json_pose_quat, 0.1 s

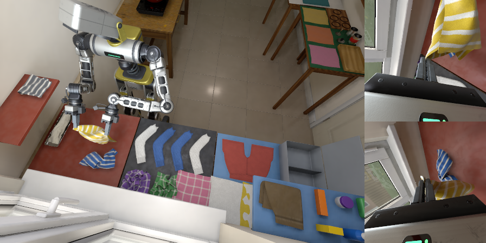R 511 -126 1042, 77 9 -63, -63 -4 -78, 4. L 506 55 1027, 78 -10 -62, -63 -9 -77, 2. Base. Camera 779 552 1980, -43 -9 -90, -24 97 2
{"right": {"position": [0.511, -0.126, 1.042], "rotation": [0.326, -0.664, 0.612, -0.280], "gripper": 0.004}, "left": {"position": [0.506, 0.055, 1.027], "rotation": [0.257, -0.651, 0.622, -0.351], "gripper": 0.002}, "base": [0.000, 0.000, 0.000]}

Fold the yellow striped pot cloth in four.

{"right": {"position": [0.514, -0.129, 1.034], "rotation": [0.329, -0.662, 0.617, -0.269], "gripper": 0.006}, "left": {"position": [0.510, 0.057, 1.032], "rotation": [0.273, -0.638, 0.641, -0.326], "gripper": 0.000}}
